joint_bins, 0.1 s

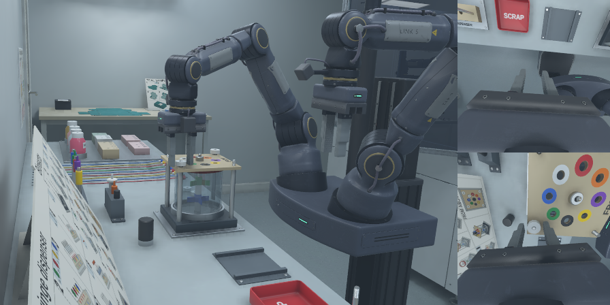R joints -32 45 -4 71 -15 75 116, 512 2 189, -1 -1 -100, -99 -15 1, 38. L joints -43 -15 -40 105 -30 88 5, 309 341 280, 0 0 -100, 0 -100 0, 34. Torso joints 526. Base. Camera 838 1057 432, -39 -90 -19, -92 39 5

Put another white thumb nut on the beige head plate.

127 126 128 128 128 129 128 88 128 128 128 128 128 128 128 78 128 128 128 128
